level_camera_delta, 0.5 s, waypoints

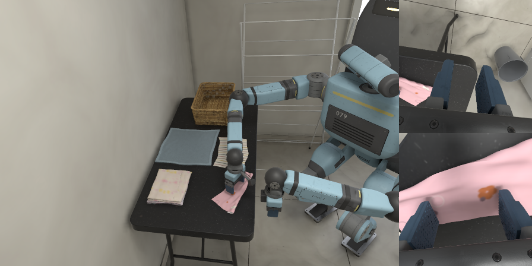R 80 1012 924, 0 100 1, -64 1 -77, 78. L 202 922 702, 0 100 0, -18 0 -98, 32. Camera 1783, -5 60 80, 100 9 0

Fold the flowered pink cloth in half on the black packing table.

R496519498500500500503 L500500500500500500499
